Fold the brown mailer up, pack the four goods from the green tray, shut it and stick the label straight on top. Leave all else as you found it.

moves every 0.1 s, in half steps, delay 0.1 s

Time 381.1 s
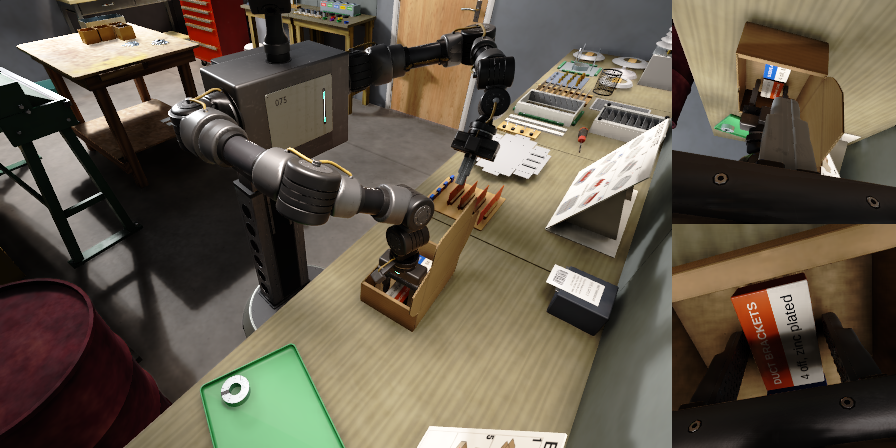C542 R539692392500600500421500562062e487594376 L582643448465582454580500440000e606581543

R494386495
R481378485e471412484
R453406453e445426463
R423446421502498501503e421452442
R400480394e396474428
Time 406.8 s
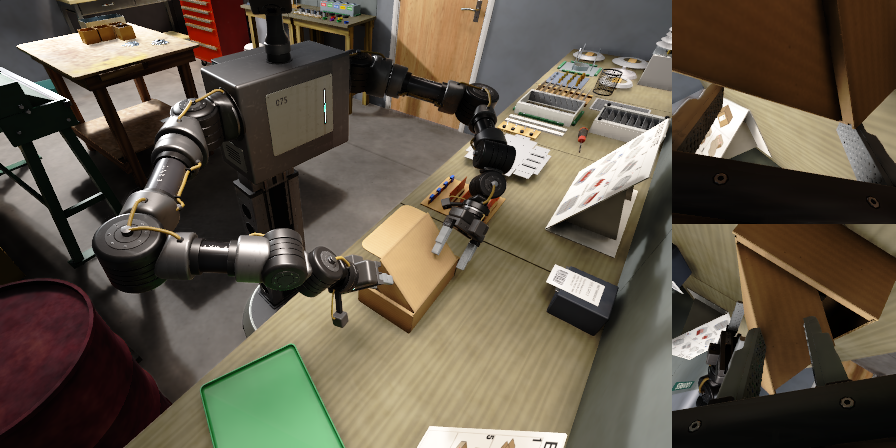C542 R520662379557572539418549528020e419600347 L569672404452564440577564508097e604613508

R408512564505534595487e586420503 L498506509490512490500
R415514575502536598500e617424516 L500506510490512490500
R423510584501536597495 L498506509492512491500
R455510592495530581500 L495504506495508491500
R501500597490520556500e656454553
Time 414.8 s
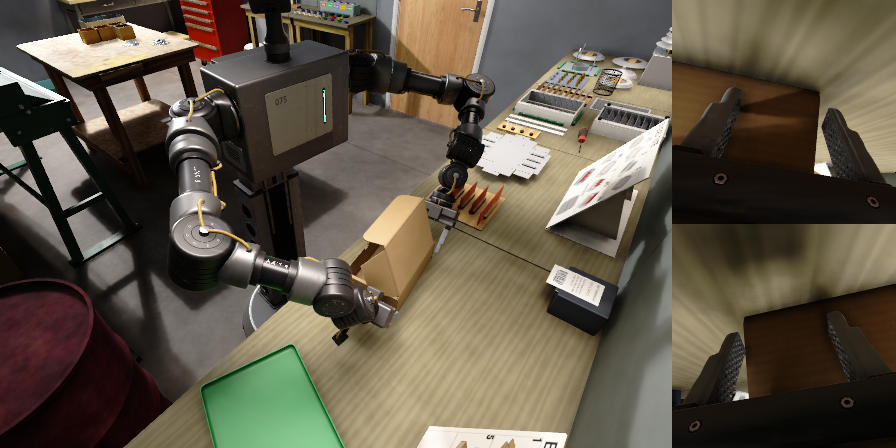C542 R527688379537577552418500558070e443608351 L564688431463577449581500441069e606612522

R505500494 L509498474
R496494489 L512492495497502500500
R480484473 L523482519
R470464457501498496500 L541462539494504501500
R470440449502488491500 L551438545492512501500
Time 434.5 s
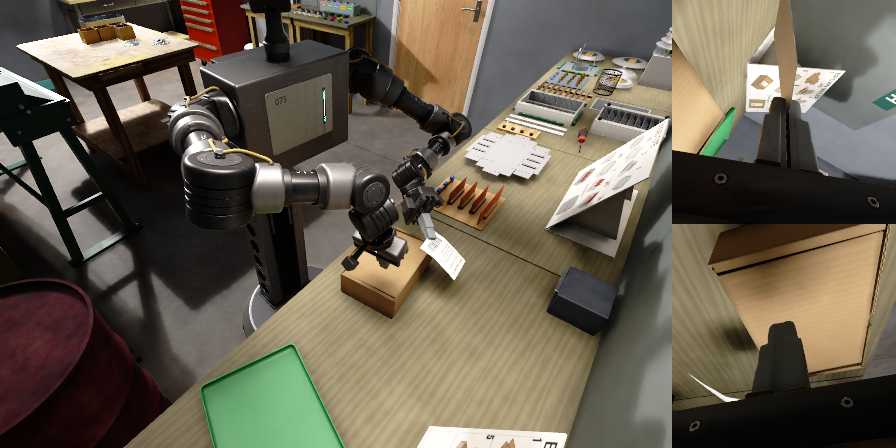C542 R528662392520594528418500557000e457579356 L552658409515523404526405482000e587653519

L364514520e317664471
L384528518e321632490
L423548514e383576513
L458564510498498499500e451530525
L484568507e493506528
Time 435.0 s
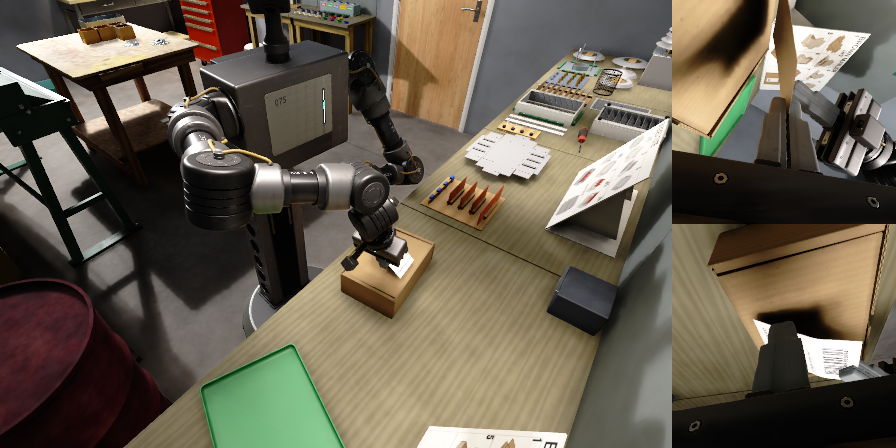C542 R528662392520594528418500557000e457579356 L525664414515522404526405482000e557678518

L492558506e499502523
L496534505e501502514
Le501500506
hold
hold
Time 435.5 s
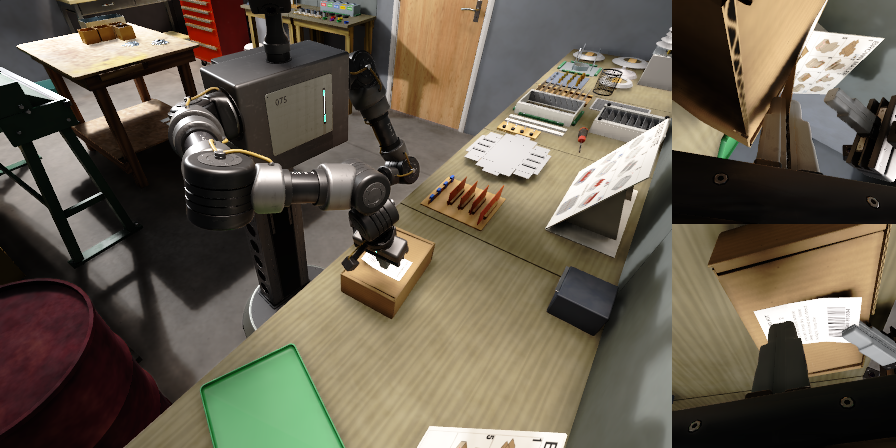C542 R528662392520594528418500557000e457579356 L524673415516521404525405483000e557679521

L497500500
R508508509
R525524523500498500500
R539540537
R547548544
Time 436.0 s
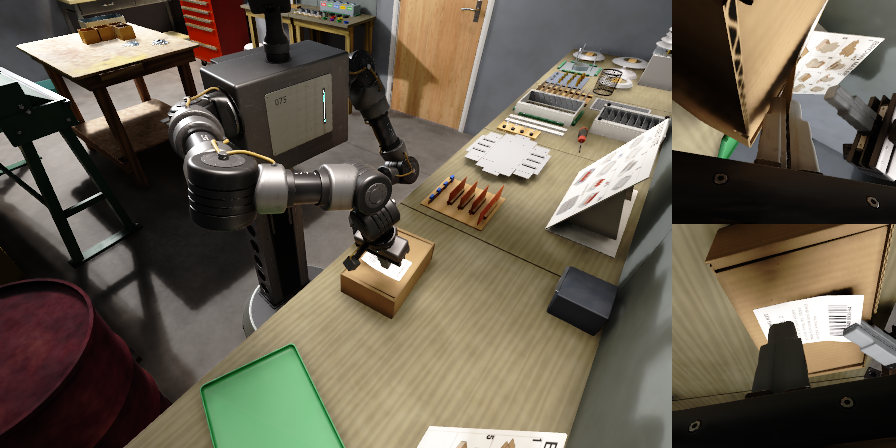C542 R531665395520594528418500557000e462582358 L523673415516521404525405483000e556679521

R541546539e552528528
R530546530500500500500
R517540517
R508532506
R502518501 L499496502500500500512
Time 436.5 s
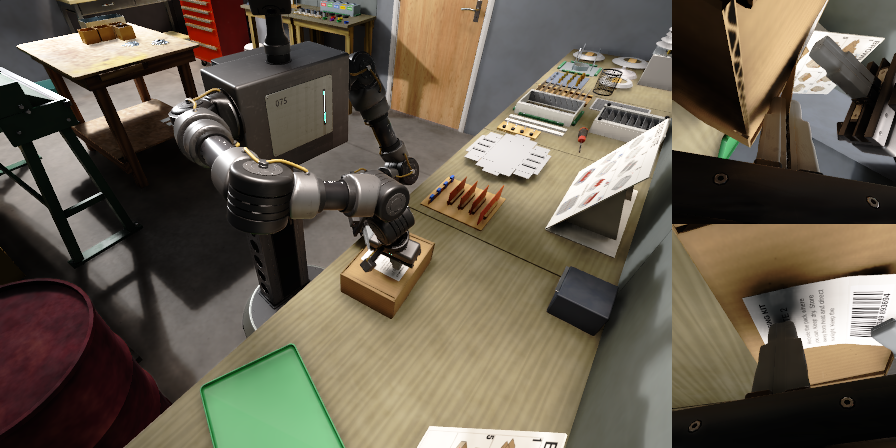C542 R539675402519594528418500557000e471588363 L523673415516522404525405483000e556680521

R500512500 L499494502
L496490515e495498509
L495488537
R499504502 L503484557500508500507
R496490502 L519478568500520500500
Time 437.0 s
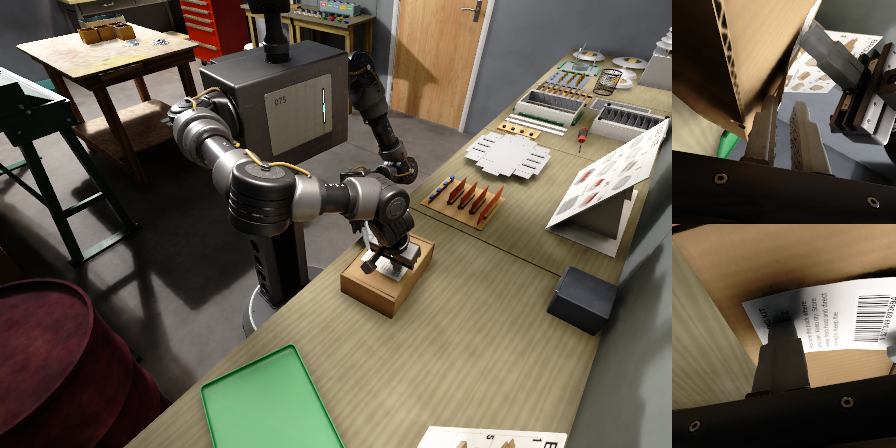C542 R539676402520594528418500557000e471588363 L522671419515522404525405483019e556680525

R487482510 L542470568498532499510
R471482520 L558466568498544499500
R461494528 L565466569498550499511e701276583
R462510523 L569466570502554501500
R476520517 L566468570503554503510
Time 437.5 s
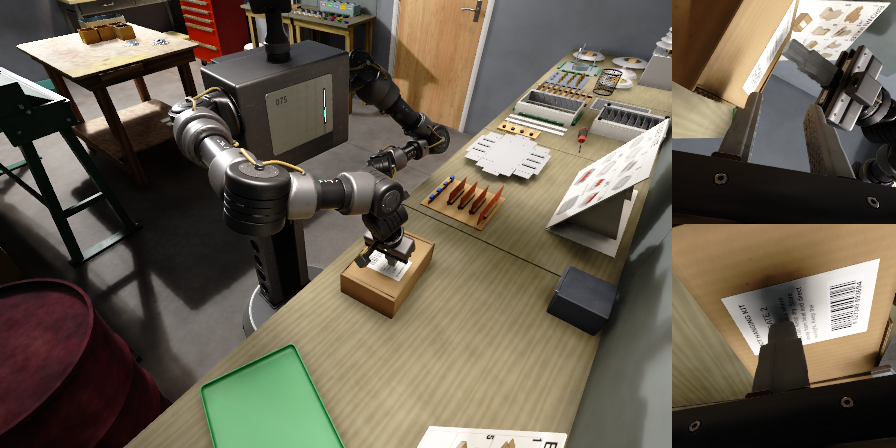C542 R534674406519594528418500557000e467587360 L533664435487520403518404478040e594642544

R486522507 L566470570504552501500
R496516502 L555478559503542500500
L533488535
R497504500 L512498510502510501500
R496490502
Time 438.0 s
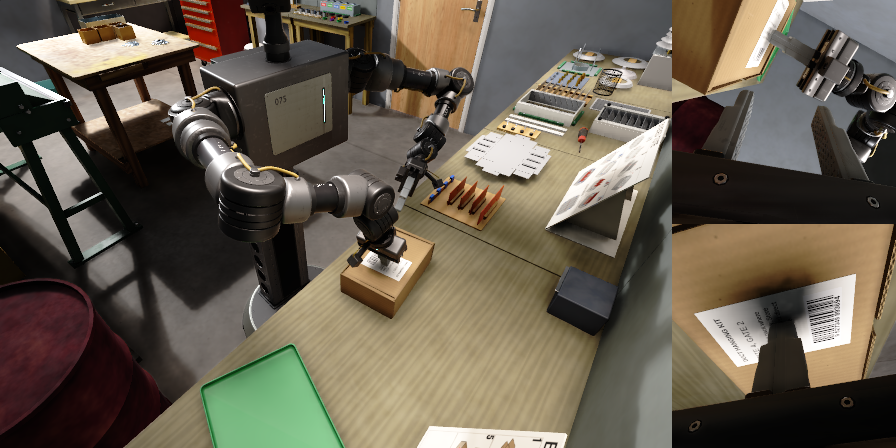C542 R531676407520594528418501557000e467589360 L544659447458521412511405472050e601618559

R484484510
R468480523
R456494531
R460510527
R474522515e494508495
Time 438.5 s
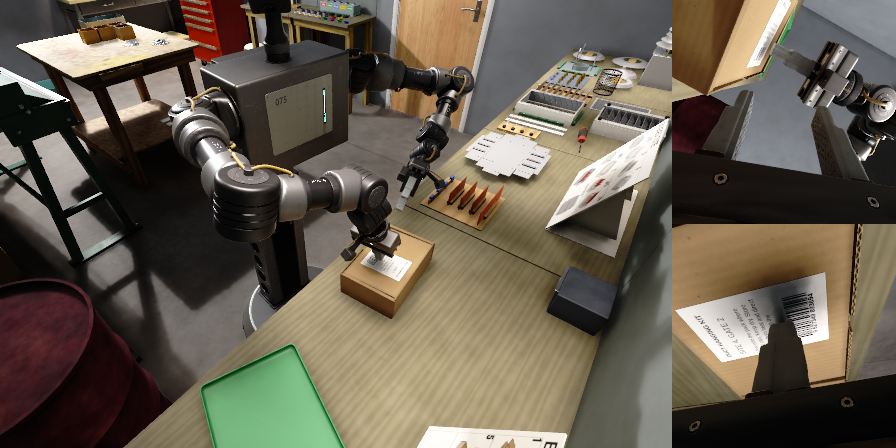C542 R526674411520594528418500557000e464588358 L545659447458521412511405472050e601618559

R488524505e500510500
R499516502
hold
R500492500
R498458499
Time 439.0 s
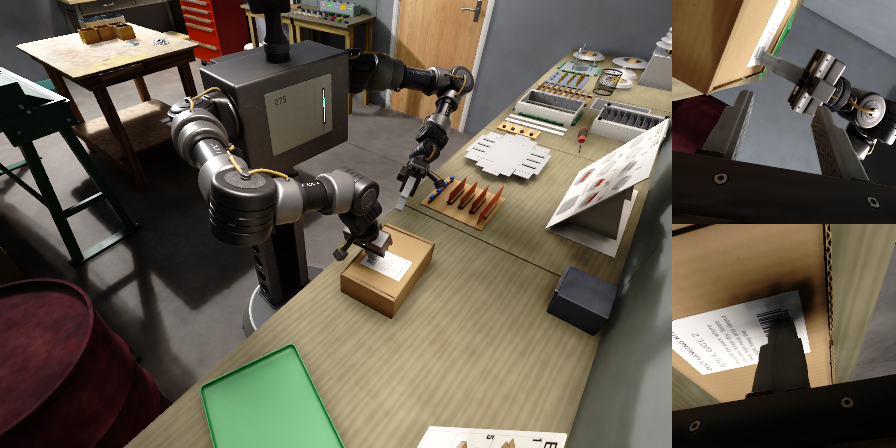C542 R523676412520594528418501557000e464589358 L545659447458521412511405472050e601618559

R491430482502498501512
R475420458 L499498502
R458434434500500500525
R450446422e418458474
R449456417500500500518e414460476
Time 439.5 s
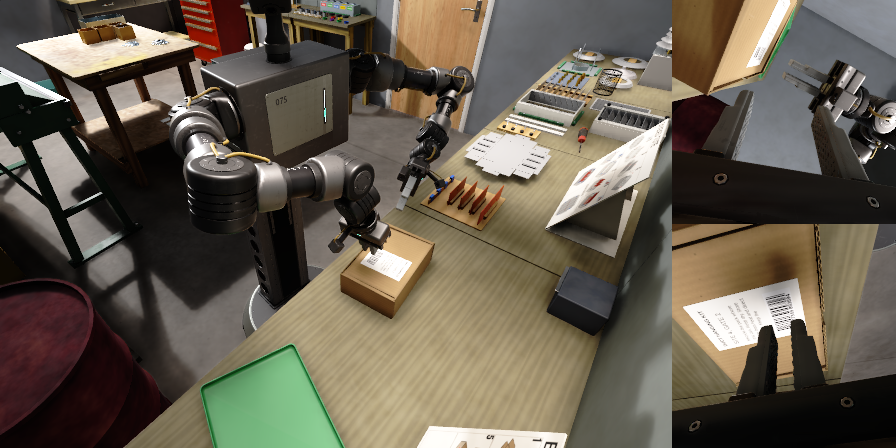C542 R518662404519594528417500556025e452579354 L545659447458521412511405472050e601618559

R449458414e419468482
R451458418499500502512e422476485
R451460424e426478489
R462468440500500500500e447482495
R478484467
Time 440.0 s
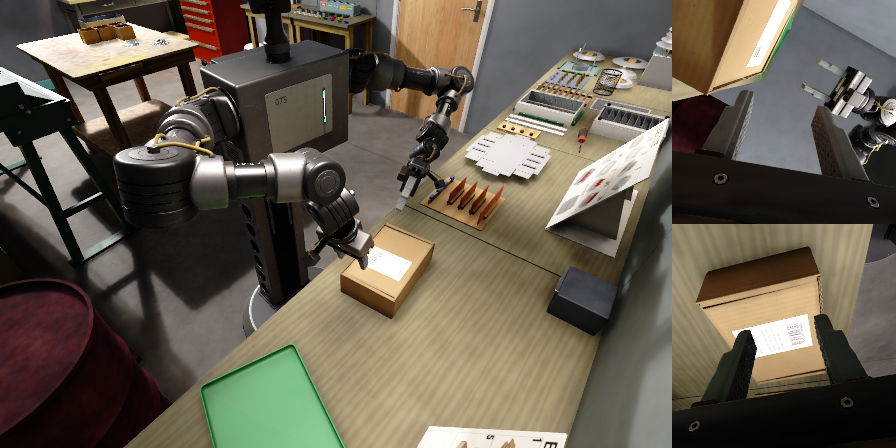C542 R507652385519594528418500557050e433572351 L545659447458521412511405472050e601618559

hold
hold
hold
hold
hold
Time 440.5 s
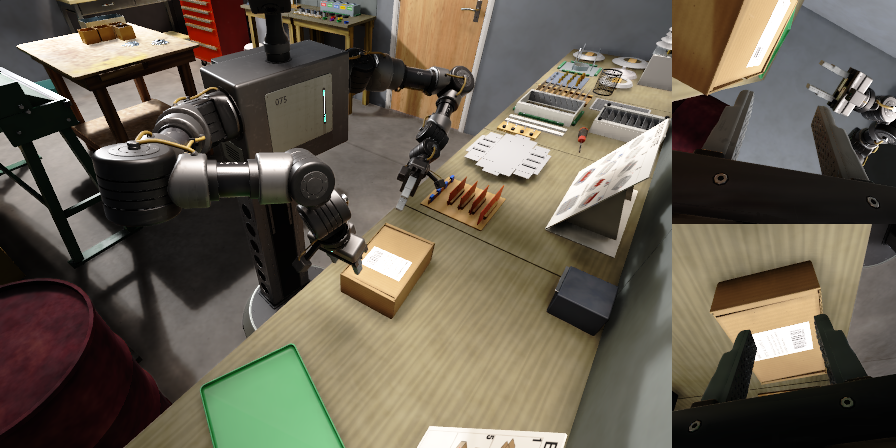C542 R506651383519594528417500556050e432572351 L545659447458521412511405472050e601618559

hold
hold
hold
hold
hold
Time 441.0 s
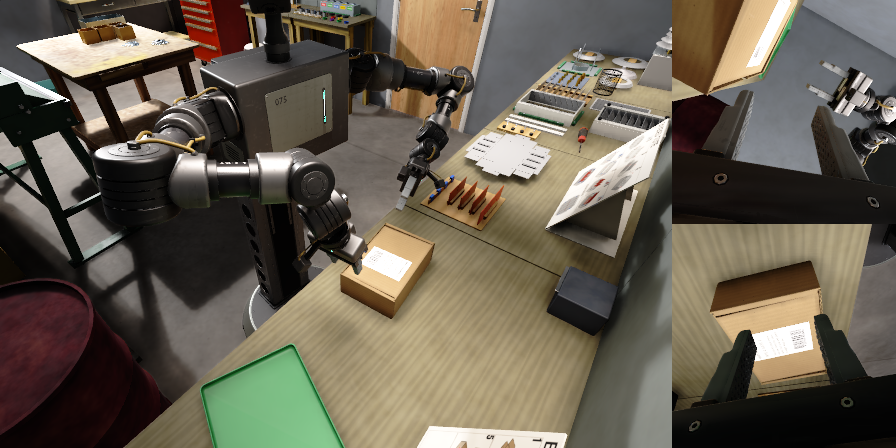C542 R505651383519594528417500556050e432572351 L545659447458521412511405472050e601618559

hold
hold
hold
hold
hold
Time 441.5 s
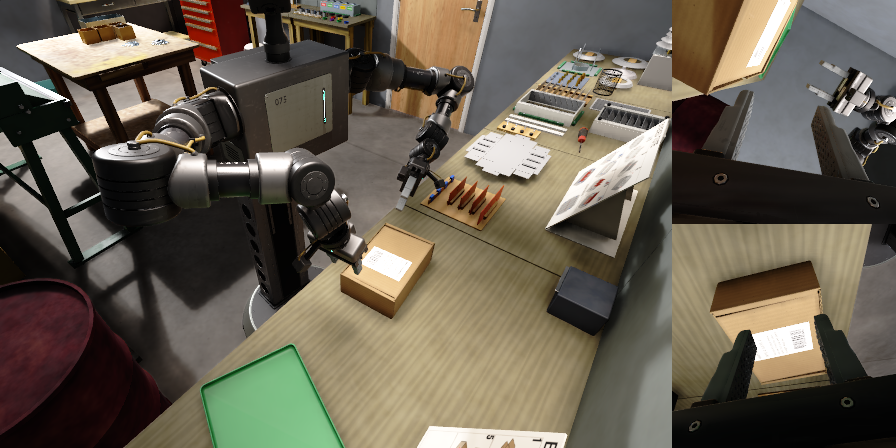C542 R505651383519594528417500556050e432572351 L545659447458521412511405471050e601618559

done
